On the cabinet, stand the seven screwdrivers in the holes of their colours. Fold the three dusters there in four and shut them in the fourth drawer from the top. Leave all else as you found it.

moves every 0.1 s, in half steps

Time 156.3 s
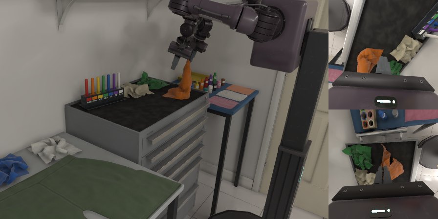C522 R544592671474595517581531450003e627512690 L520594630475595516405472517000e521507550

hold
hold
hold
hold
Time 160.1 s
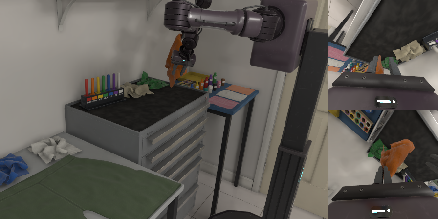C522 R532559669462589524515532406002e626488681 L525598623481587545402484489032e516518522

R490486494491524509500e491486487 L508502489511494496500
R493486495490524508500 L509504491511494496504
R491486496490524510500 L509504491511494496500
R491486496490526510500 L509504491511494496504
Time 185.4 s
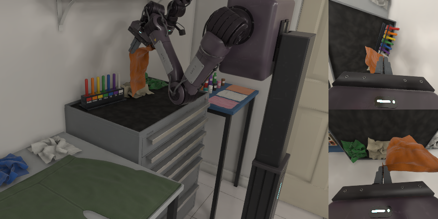C522 R494566627458587528450503413002e583490647 L469566589456585530425447540002e526586522

hold
hold
hold
hold
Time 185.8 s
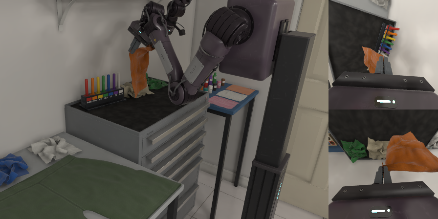C522 R494566627458587528450503413002e583490647 L469566589456585530425447540002e526586522

hold
hold
hold
hold
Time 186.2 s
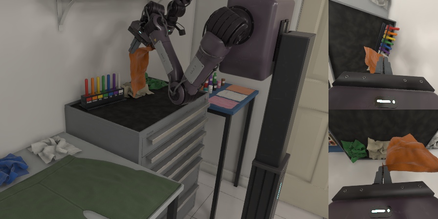C522 R494566627458587528450503413002e583490647 L469566589456585530425447540002e526586522

hold
hold
hold
hold
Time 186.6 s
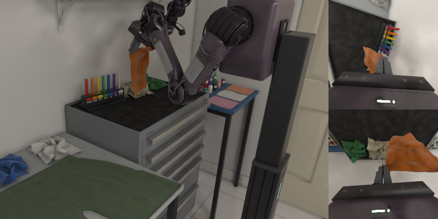C522 R494566627458587528450503413002e583490647 L469566589456585530425447540002e526586522

hold
hold
hold
hold
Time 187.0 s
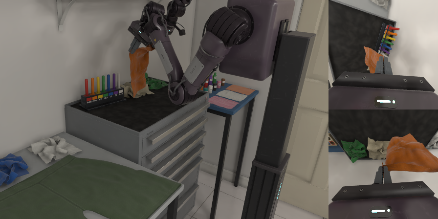C522 R494566627458587528450503413002e583490647 L469566589456585530425447540002e526586522

R491498489 L491498489
R479498479498498501500 L479498479498502501500
R468498467 L467500470
R460498460499496503500 L458500461498502501500
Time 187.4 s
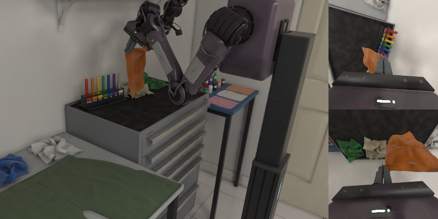C522 R489566622458587526451502413002e578490645 L464566584456585529425448541002e526586522

R456498458499496503500 L455498456497502504500
R456498458496496502500 L456498458497502504500
R457498460496496502500e460502469 L457498460496502502500
R458500461497496504500e461502467 L458500461496502502500
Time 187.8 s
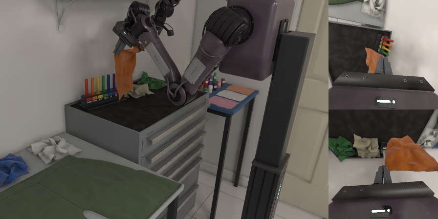C522 R478566613455586523454500411002e570491639 L453566575456585528427447543002e525586522

R456504462497496504500e461508467 L458504461497500504500
R457510464496496502500e462514468 L456510462
R457514467496496500500 L456514465499500503500
R458518469496494500500 L456520470497500504500
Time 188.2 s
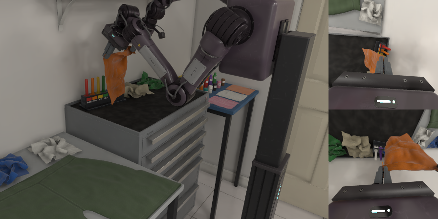C522 R469569606454587520456498410002e562493632 L444569568454585528428447544002e524585521

R458522470495494503500 L458522470497498504500
R464526472495494503500 L463526470499498503500
R485536476492492502500 L482536476500498504500
R505544481490490503500 L505544479499498507500
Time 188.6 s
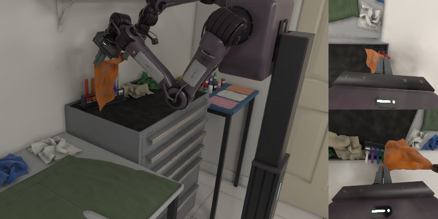C522 R461577599452587512462492408002e556498628 L436577562451583526429445543002e524587516

R526542481490490503500e508522523 L527540478499498507500
R540534478492490502500 L540532478500498504500
R547526474494492501500 L547528474500498504500
R548524471494494501500 L545526470500500504500
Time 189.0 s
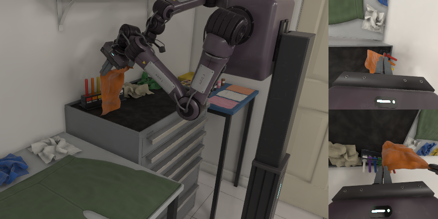C522 R468584595451587505467487406002e560502634 L443584557448581525430442542002e533593506

R545526470496496500500 L543526470500500504500
R542528472497498499500e505510509 L542528472503500505500
R541530475497498499500e504508507 L541530475504500507500
R543530474 L543530474504500507500
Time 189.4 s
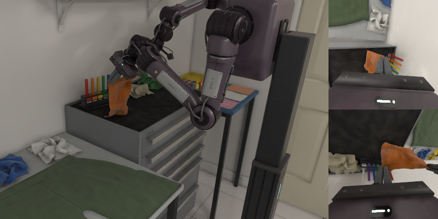C522 R478591588451587501470484406002e561505637 L453591550444578527433438541002e546596495

R543532474498500496500 L543530474504500507500
R541532475 L541532475506500506500
R539534476499500498500 L538534474506500506500
R539536476e497528504 L537536475504500507500
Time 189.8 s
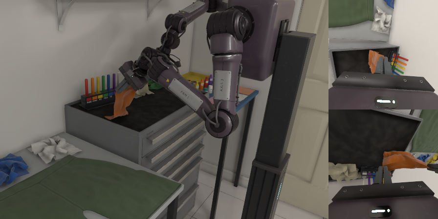C522 R486598583452588501469484406002e561509638 L461598545440575529436434538002e556594476

R538536477499500498500e496544505 L535538476504500507500
R536538478e498546505 L536538478506502506500
R534540479499500498500e500550504 L537540480506500506500
R537540480e502554504 L538540481505500509500
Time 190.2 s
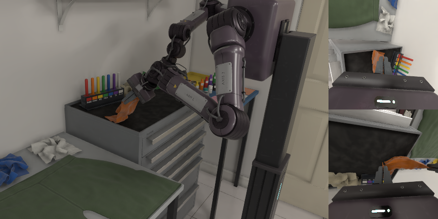C522 R494608577454589500469484406002e560518638 L469608539436570533440429536002e554581448

R537540480497500499500e507558505 L537540480503500510500e464432426
R535540481e509556504 L534538479504500507500e484450454
R536540482499500498500e510560501 L533540477504500507500
R535540481499500498500e509556500 L534542479504498507500
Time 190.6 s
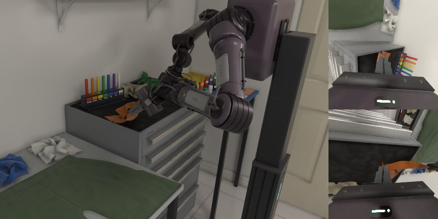C522 R501616573455589499469483407002e562531639 L475616535433566535444425534002e550569436

R534542479e508548498 L534542479505498509500
R535542481499500498500e514556497 L532540480505500509500
R533540482496500497500e518550499 L532542480504500507500
R530538484496500497500e517542498 L533542482504500507500
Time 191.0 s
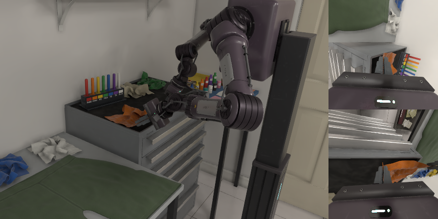C522 R509627568456590498468482407002e565543639 L483627529429560537448420531002e556566434

R523530487e514536497 L528536485503500505500
R518522492499500498500e512528498 L523530487502500504500
R515516494 L518522490502500504500
R510510497499500498500 L512514493
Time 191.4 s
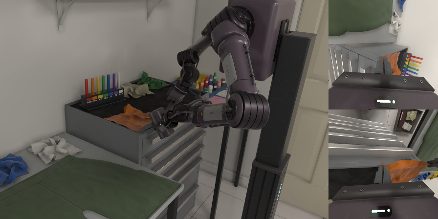C522 R512631567457590497468482407002e567549638 L487633527427557538451418529002e560566433

R507504496 L507508496
L504502500
R503500501
hold
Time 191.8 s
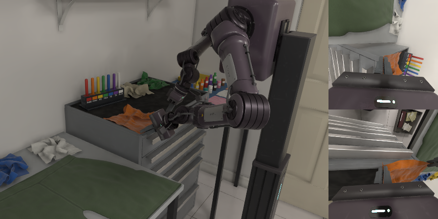C522 R512632566458591497468482407002e567550638 L488634526427557538451418529002e560566433

hold
hold
R503498501
R504498503 L504498503
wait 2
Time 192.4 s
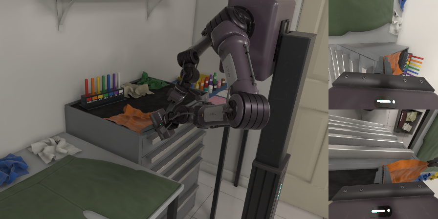C522 R512632567458591497468482407002e568550638 L488634527427557538451418529002e560566434

hold
L503498501500500500516
hold
hold
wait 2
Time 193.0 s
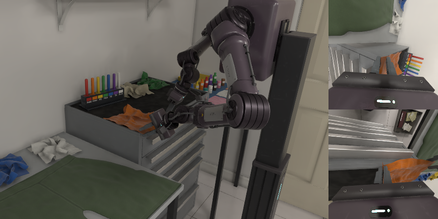C522 R512632566458591497468482407002e568550638 L488634527427558538450418529017e560566434

hold
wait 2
L512488493503498496500
L523476487502498492503
L518472488503496480500
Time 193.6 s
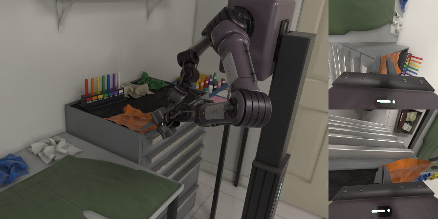C522 R512632567458591497468482407002e568550638 L490632525429559538448420528018e560563431

L508476493504494470504
L496482500505494468500
L487486505506494465506
L483488507506494465500
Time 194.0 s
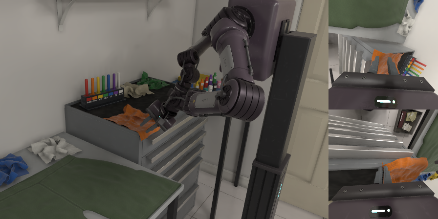C522 R512632566458591497468482407002e568550638 L489628525444574538428434522024e551555426

L485490506506494465500e433478494
L488490507506494465500e421484502
L489490504504494466500e429498512
L488490502503494464500
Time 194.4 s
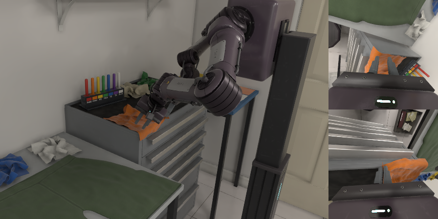C522 R512632566458591497468482407002e568550638 L485625526462584539413454516024e536552427

L488488502505494463503
L488488502505494463500
L489488504505494463504
L488488507503492464500
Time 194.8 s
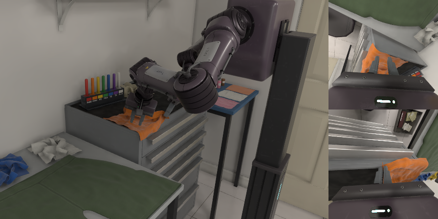C522 R512632567458591497468482407002e568550638 L481623527485590540403479511028e523553432

L488488507504490466500
L488490511505488468500
L489494517503484469500e459512534
L489496522501480472500e458508535
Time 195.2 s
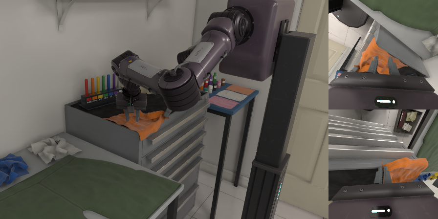C522 R512632566458591497468482407002e568550638 L477621530504590543400504500028e514555438

L488498523500476475500e462510535
L488500527498474476500e466512537
L488500527498476476500e467512539
L488502527498476476500e470512537
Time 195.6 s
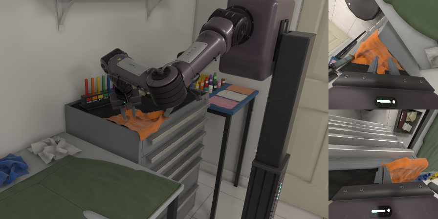C522 R512632567458591497468482407002e568549638 L474621535513589543405523482028e506556445

L488502527498474476500e472510536
L488500527498474476500e474506535
L488500527498476476500e474504535
L489500529499476478500e475504534
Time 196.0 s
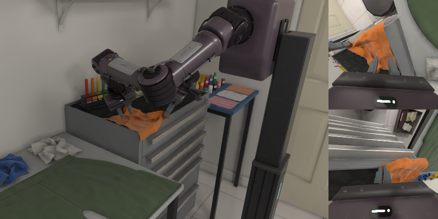C522 R512632566458591497468482407002e568549638 L470622541522586545416540463028e501557453

L488500527499474478500e477504533
L488500527498474476500e477500533
L488500527498474476500e475498534
L486500528500474475500e477498533
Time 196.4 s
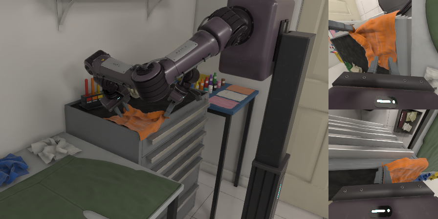C522 R512632567458591497468482407002e568550638 L467623548528582549434554447028e496557459

L485502531500476475503e477498538
L484506536500484475500e469496556
L483512544503494476500e463492578
L487516542505506481500e463488587
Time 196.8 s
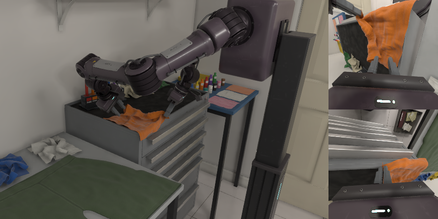C522 R512632566458591497468482407002e568550638 L462625556538575553453566441028e490556470

L492516532506516490500e466482587
L497512520504516495500e475482575
L499506510504512498500e485486559
L502502504e491492537
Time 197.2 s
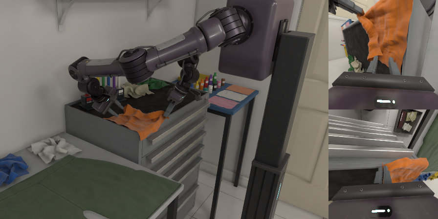C522 R512632567458591497468482407002e568550638 L460628561548571552452571448031e485553485

hold
hold
L504500500500500500500
hold
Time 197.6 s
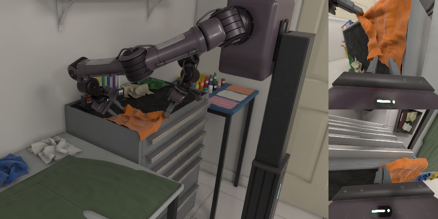C522 R512632566458591497468482407002e568550638 L460628561548571551451571449031e484553486

hold
hold
L506496499
L506498499502498499500
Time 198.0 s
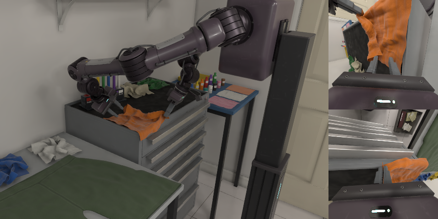C522 R512632567458591497468482407002e568550638 L460628561549570552451571449031e484553486

L509500500505496497500
L512502500510492492500e504504491
L514502501513488491500e505504479
L514502501517486489500e508508477
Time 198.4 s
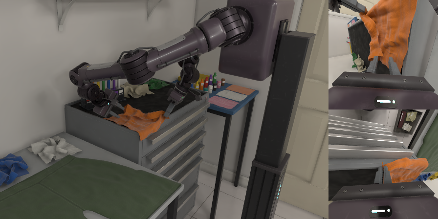C522 R512632567458591497468482407002e568550638 L462629561549563561459578452031e485554482

L516504500516486487500e510510481
L516504500516486487503e513514482
L514502501517486489500
L515502506515488490500
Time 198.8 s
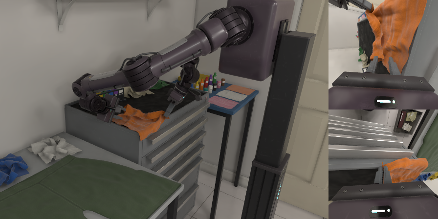C522 R512632566458591497468482407002e568550638 L464630561547550573472587458031e488557476

L518502513508492493500
L521502521504496498500
L520500523
L517498523
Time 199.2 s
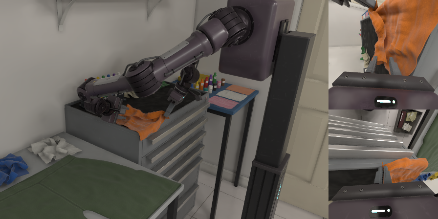C522 R512632567458591497468482407002e568550638 L468631566546547575475588460034e491560475

L515498519500500500500
L513496516
L511496512
L508498507
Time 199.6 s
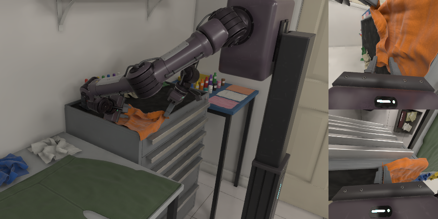C522 R512632567458591497468482407002e568550638 L469631569546547575475588460034e491562475

hold
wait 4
L506498499
hold
hold
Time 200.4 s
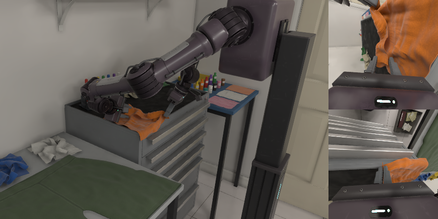C522 R512632566458591497468482407002e568550638 L470631569546547575475588460034e492562475

hold
L503496501500500500466
hold
L504498500
hold
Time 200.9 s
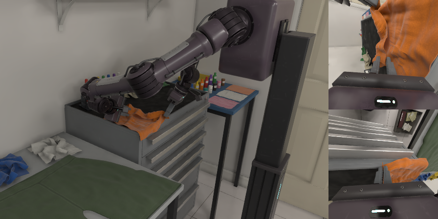C522 R512632567458591497468482407002e568550638 L470631569546547575475588460010e492562475

hold
hold
hold
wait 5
Re512516500
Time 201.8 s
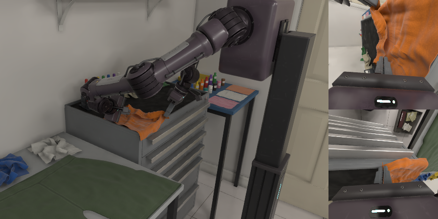C522 R512632566458591497468482407002e568550638 L470631569546547575475588460002e492562475

Re530544500
R503498501e542560497
Re548564492
Re547564486
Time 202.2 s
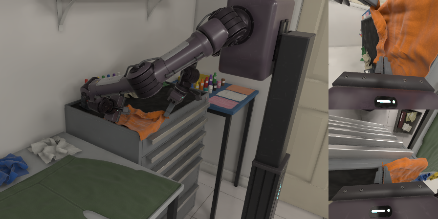C522 R512632566458591497468482407002e576562637 L470631569546547575475588460002e492562475

Re547560481
Re546556477
Re546554472
Re546552468
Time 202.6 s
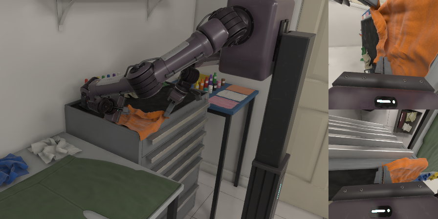C522 R512632567458591497468482407002e587575631 L470631569546547575475588460002e492562475

Re544548464
Re543542462
Re542538461
Re542534461
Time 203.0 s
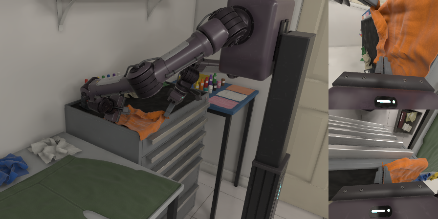C522 R512632566458591497468482407002e597585623 L470631569546547575475588460002e492562475

Re540530460
Re536526462
Re535522465
Re533516468
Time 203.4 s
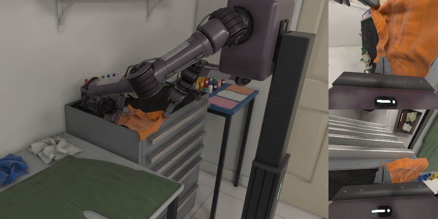C522 R512632566458591497468482407002e606591614 L470631569546547575475588460002e492562475

R502496499e527512471 L503496501
R503490496496504502500e516510475 L501490506495498503500
R502484495494510501500 L499484510489498506500
R500474491492516502500 L494474515486496508500
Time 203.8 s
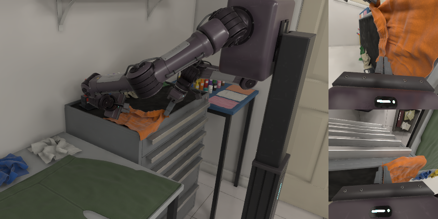C522 R512630566458591496463479409002e611593608 L469628570544552573473585455002e491561474

R497468486489520501500 L492468518483496511500
R497466486488520500500 L492466518480496513500
R498464483487520501500 L492466518479494512500
R495466478487522501500 L491468516481494511500
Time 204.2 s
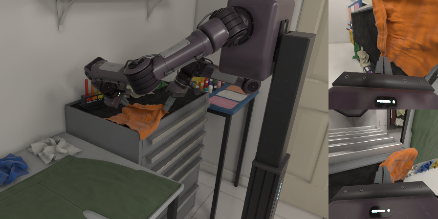C522 R511622562457590494450471419002e612596598 L466621574536566566469575442002e490558473

R490470474488520500500 L490470515484496509500
R485472469488518500500 L489474513484496509500
R484474468488518500500 L490478510486496508500
R486476467488520500500 L491478509486496508500
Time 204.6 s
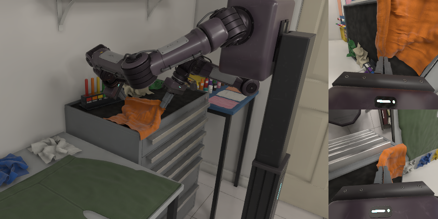C522 R507617556457590493439465429002e608596591 L463617577530574560466567434002e487555476

R486478467488520500500 L490480508488496507500
R483484466487518501500 L488486502491496505500
R482492464487518501500 L482492496495494503500
R482504464488518502500 L478502489500494500500
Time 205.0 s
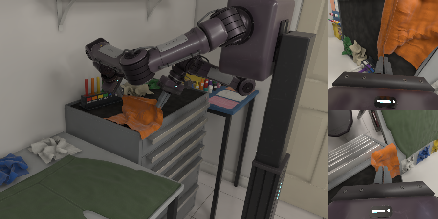C522 R502614547455589491428458444002e602595589 L460614576526579555467561428002e485553479

R481512465489518504500 L475510484506494499500
R482516464489518504500 L474516482509492500500
R485518465489516504500 L476516481511492499500
R486522467489516504500 L476518481512494498500
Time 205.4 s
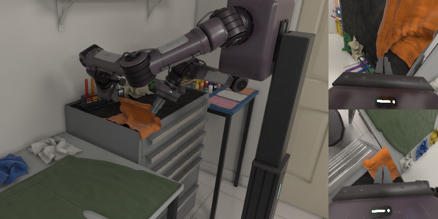C522 R497618540451587491423452458002e595593595 L455618572526575560472566430002e487554476

R487524468489514504500 L477522483513496499500
R488528470489512504500 L479528487515496498500
R491530471489512504500e475490514 L480528488517496498500
R493532472489512506500e476490511 L482530487517496498500
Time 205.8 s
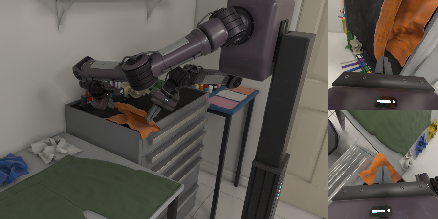C522 R492624535447584490421447471003e589591599 L451625568529568568475573437002e488556476

R494532473491510505500e483492502 L480530488517496498500
R496526477491508505500e487494498 L484524491515498498500
R499520478492506502500e490496494 L485516494512498500500
R504516482494504501500e493500492 L489512497510496501500
